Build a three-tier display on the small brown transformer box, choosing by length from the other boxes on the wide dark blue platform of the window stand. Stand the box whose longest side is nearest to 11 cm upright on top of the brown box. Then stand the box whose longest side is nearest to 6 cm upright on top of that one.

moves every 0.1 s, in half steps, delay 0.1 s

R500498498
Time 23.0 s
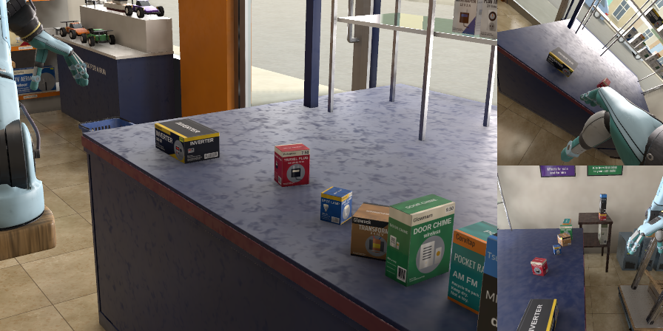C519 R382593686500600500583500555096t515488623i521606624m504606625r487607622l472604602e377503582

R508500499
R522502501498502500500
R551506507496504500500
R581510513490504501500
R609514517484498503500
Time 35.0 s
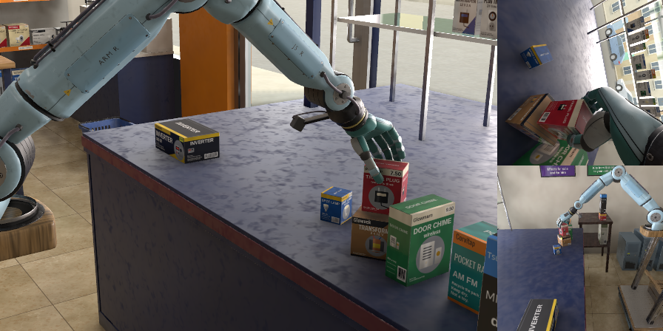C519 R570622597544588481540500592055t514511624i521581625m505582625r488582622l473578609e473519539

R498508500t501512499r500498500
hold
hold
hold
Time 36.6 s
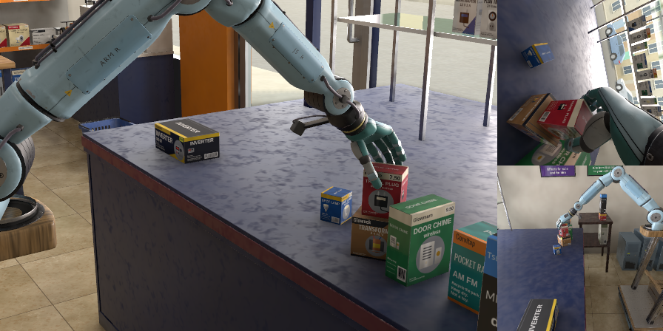C519 R571624597544588481541500591076t515501625i521592625m505592625r488592622l473590609e474520540

R496470498r500507500l500509496
R496442500i500503500
R494418506t500499500l499504498
R488414527502502506500
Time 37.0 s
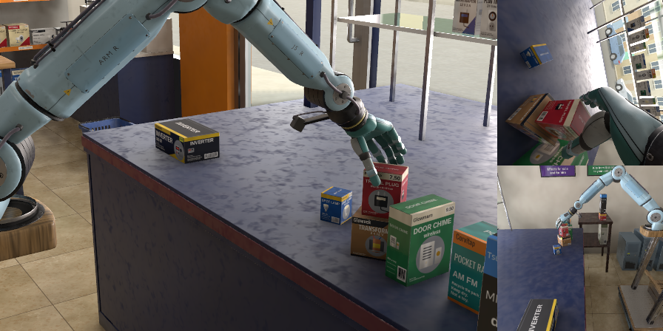C519 R570619597544588481541500591096t515491624i521603625m504603626r488603622l473601604e472517539

R479424552507506512500
R466456585511508519500
R457486611514510525500
R452518624516512529500
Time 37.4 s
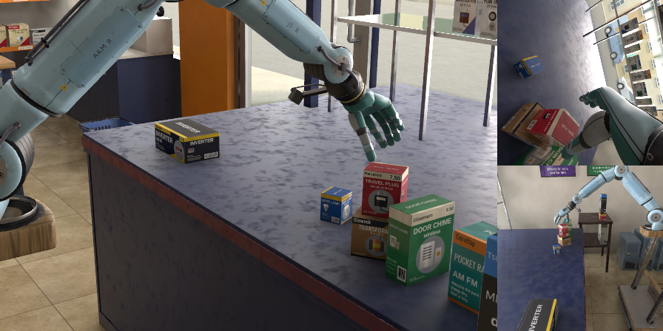C519 R567609605538591483543499590096t515491624i521602626m504603625r488603622l472602604e468515543

R451542628518514531500
R452560624518514533500
R454576619518514533500
R459590607518514533500
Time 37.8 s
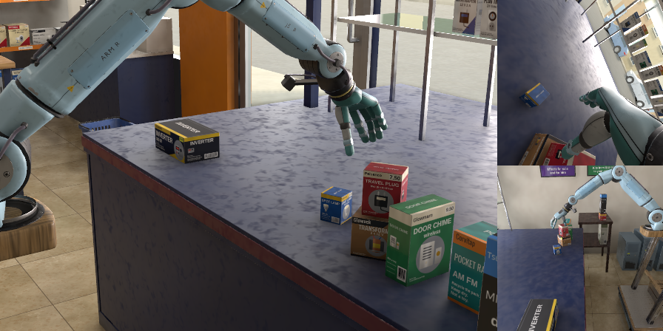C519 R559616624521597489549499587096t515491624i521602626m504603625r488603622l472602604e472522554

R464602595518514531500
R471604572516512527500
R479600552513508519500
R486580533509504513500
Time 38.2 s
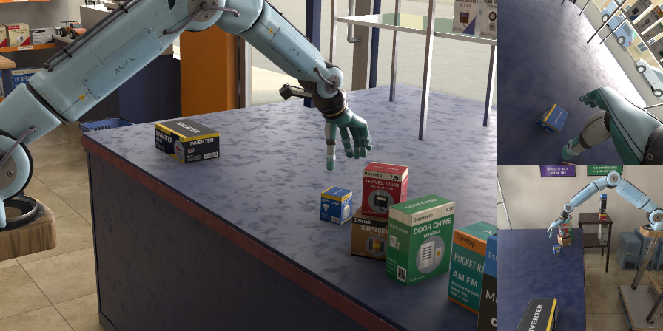C519 R554629638506600496555500584096t515491624i521602626m504603625r488603622l472602604e477531560

R491560517
R496536506
hold
hold
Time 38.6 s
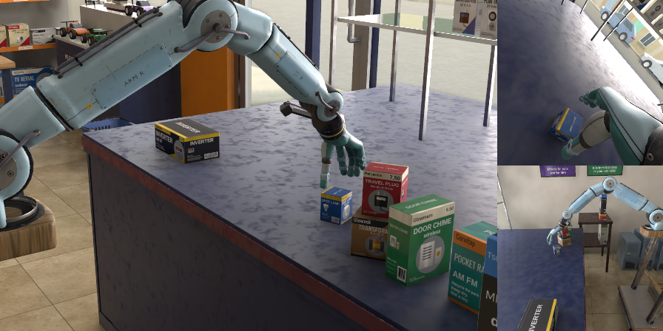C519 R552641642500600500556501583096t515491624i521602626m504603625r488603622l472602604e481538562

R498500500
hold
hold
R496510500t500503500i500499500m500498500r500498500l500498501
R496524500500502500500t500507500i500496500m500494500r500495500l500496502
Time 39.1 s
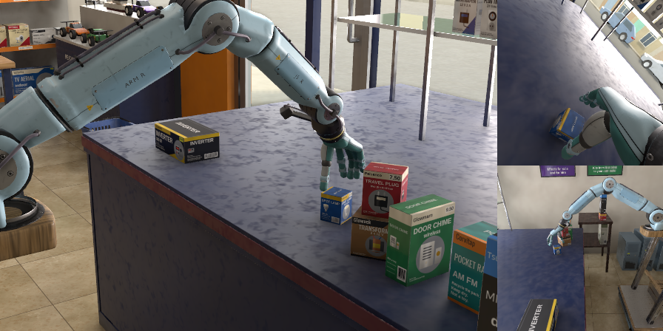C519 R552642642500600500556500583096t515491624i521602626m504603625r488603622l472602604e481539562

R496546500t500509500i500493500m500491500r500492500l500493503
R496562500t500510500i500495499m500490500r500490500l501493503
R496560500t500510500i500496498m500489500r500489500l501494503
R498548500t500511500i500495499m499489500r500489500l500493502
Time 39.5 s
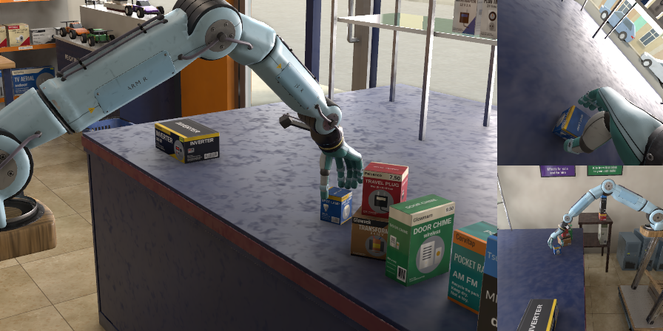C519 R552649642499600500557501582075t515502624i521592626m505592625r488592622l472594607e483542563

R498526500t500511500i500493500m499489500r500489500l500491502
Rt500512500i500491500m500489500r500490500l500491501
Rt500510500i500490500m500489500r500490500l500493499
Rt500497500i500489500m500500499r500499500
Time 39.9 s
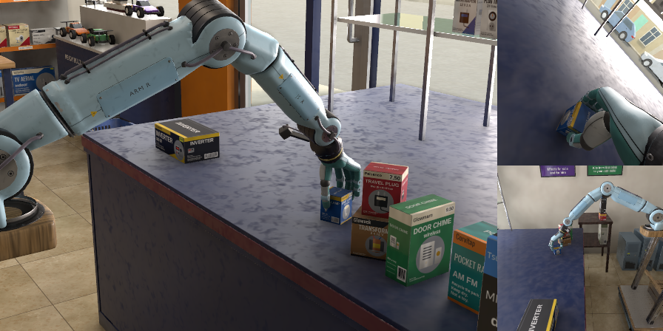C519 R552654643500600500557500582053t515514625i521584626m504580626r488580622l473582611e484545564

R498500498i500489500l499495499
Rt499503499i500501499m500498499r500499499l499497500
Rt500512499i500501499m500496500
Rt501517499i500500499m500495500
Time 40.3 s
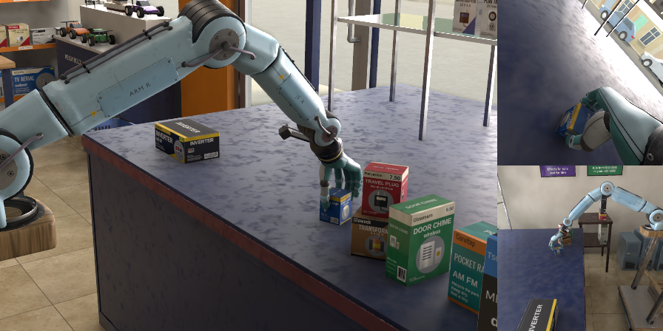C519 R552654642500600500557501582053t515511624i521578625m504579625r488578622l472576609e484545564

Rt501513499i500497500
Rt500512499i500495500m501494499
R500490500
R500476500
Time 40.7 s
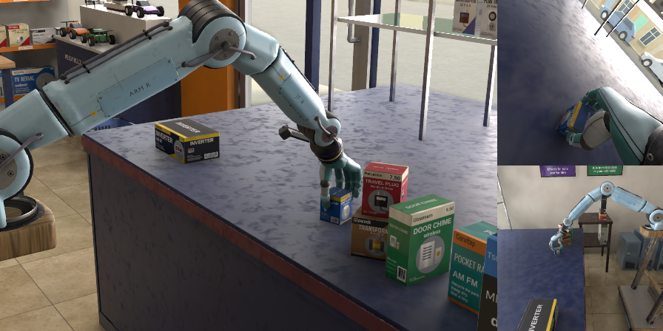C519 R552654642500600500557500582050t516514624i521579625m504579625r487579621l472576610e484545564

R500450498m500494499
R502416496500498498500
R503388488500496498500
R508366477500492500500
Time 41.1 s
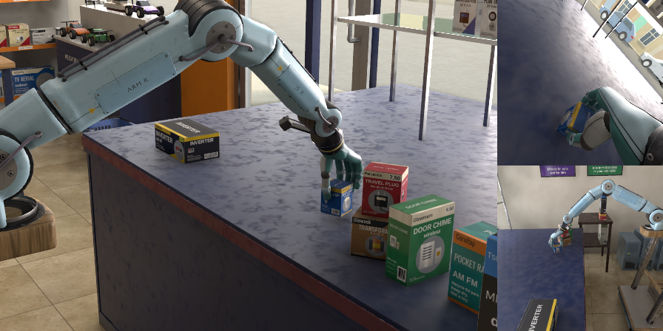C519 R552646642500600500557500582050t516514624i521579625m504579625r487579621l472576610e483542563

R512358465500488500500
R517356453500488500500
R522360440500486500500
R525366430500488500500
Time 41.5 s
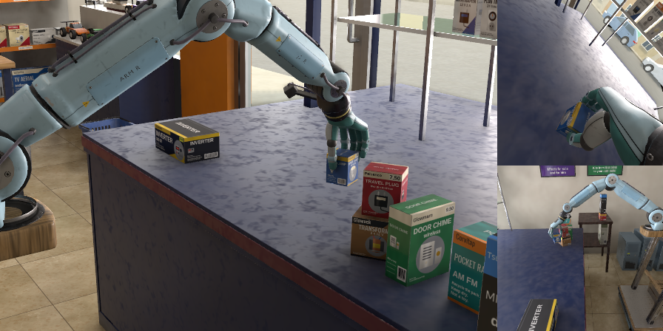C519 R554625637500600500552500585050t516514624i521579625m504579625r487579621l472576610e480532555

R530374418500488500500
R534382407500488500500
R537394397500486500500
R543408389500486502500
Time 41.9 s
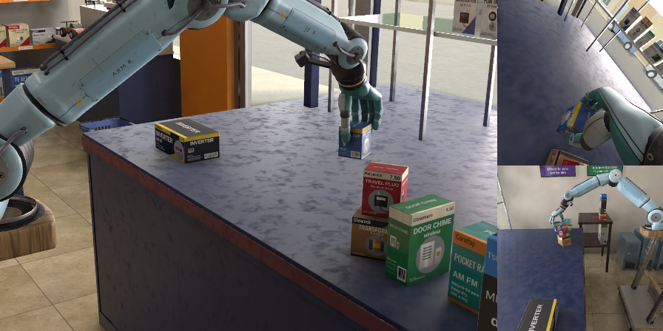C519 R559607625500600500547500589050t516514624i521579625m504578625r487579621l472576610e478526544

R544428383500486502500
R546452377500488502500
R542486387500490500500
R534520407
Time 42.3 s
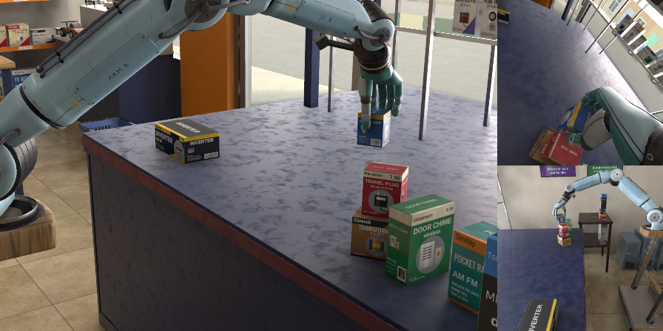C519 R567596605500600500540500592050t516514624i521579625m504578625r487579621l472576610e479525530

R522538438500496500500
R512542465
R503532484
hold
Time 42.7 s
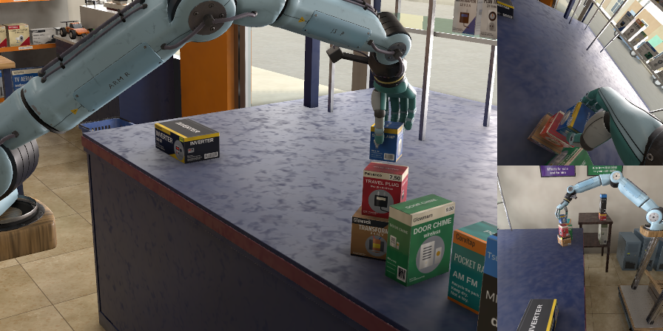C519 R571602597500600500538500593050t516514624i521579625m504578625r487579621l472576610e482528525

hold
hold
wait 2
R498500502
R498504502
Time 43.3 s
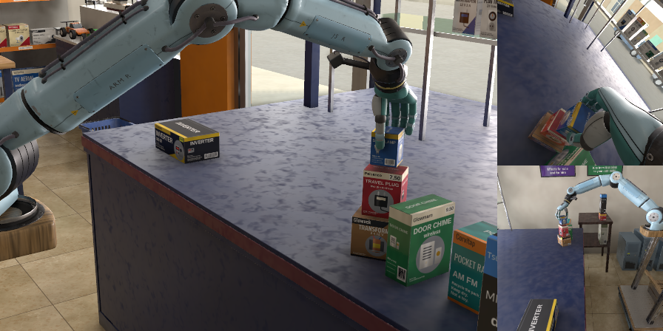C519 R571603596500600500538500593050t516514624i521579625m504578625r487579621l472576610e482529525

R498508502
R498510500
R498510500
R498508500
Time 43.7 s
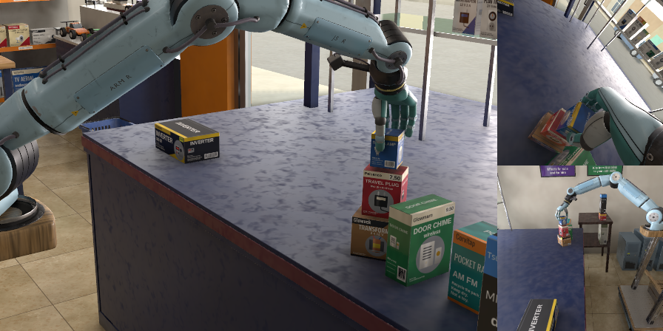C519 R571605597500600500538501593050t516514624i521579625m504578625r487579621l472576610e483530525

hold
R496502500
hold
hold
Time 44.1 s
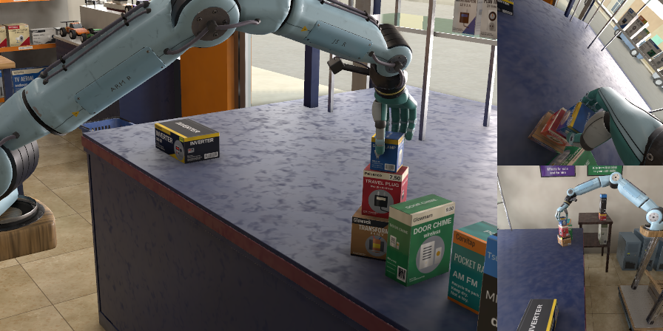C519 R571606597500600500538500593050t516514624i521579625m504578625r487579621l472576610e483530525

hold
R498496500t499506499i500497500m500496499
Rt500501500i500499500m500499500r500499500
Rt500499500i500501500m500501500r500501500l500501500
hold
Rt500499500i500502500m500501500r500502500l500502500
Rm500502500r500502500l500502500
Rt500496500i500505500m500505500r500505500l500505500
Rt500493500i500508500m500508500r500508500l500511500
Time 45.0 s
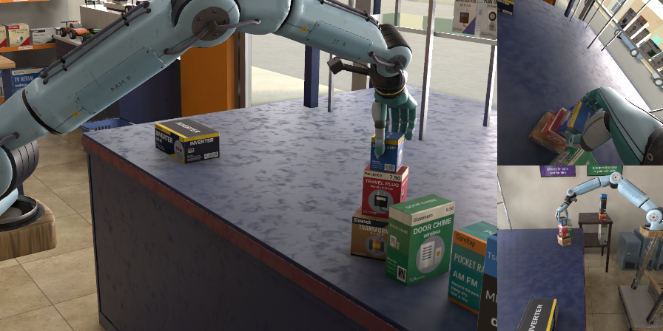C519 R571606597500600500538500593057t516510624i521582625m504582625r487582621l472579610e483530525

Rt499491500i500510500m500510500r500510500l500514498
Rt499490500i500510500m500511500r500511500l501513497
R496494500t499490500i500510500m500511500r500511500l501509496
R496484500t500490500i500510500m500511500r500510500l500510496
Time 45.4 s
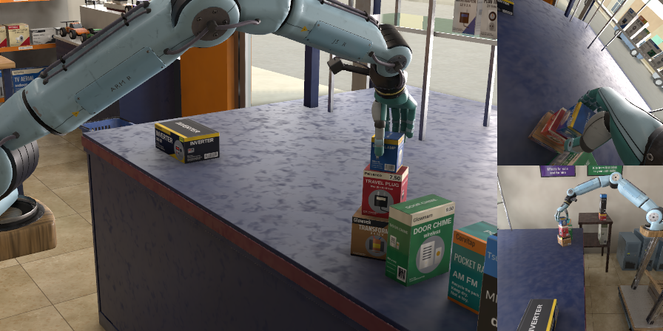C519 R571606597500600500538500593082t515498625i521596626m504595626r487595622l473593608e483530525

R496468498t500493500r500508500l499509496
R496438498
R492408497
R477386492t500499500
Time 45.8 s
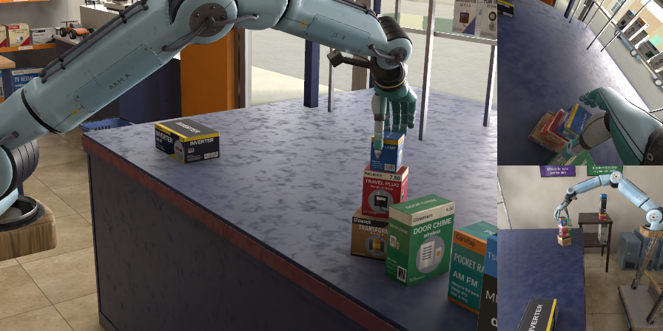C519 R570599597500600500538500593096t515492624i521602625m504602626r487603622l472602604e481527525

R461378485
R446390480
R440410478
R446434480
